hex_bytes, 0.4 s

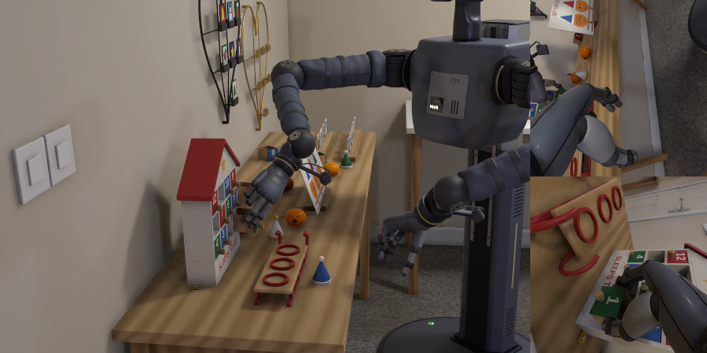R -55 577 1566, -62 77 11, -17 0 -98, 45, tips 16 13 125, 23 74 126, 6 74 125, -10 43 56, -22 42 51. L 263 631 1388, -40 91 -14, 33 0 -94, 72, tips 15 -3 124, 24 -90 126, 6 -90 126, -10 -40 66, -21 -39 59. Base. Camera 667, -1 29 96, 100 4 0

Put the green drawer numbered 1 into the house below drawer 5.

74480185C7F68C6808AE98008008008008008008008008008008008008008008008008008008008008003EE800800800800800800800800800800800800800800800800800800
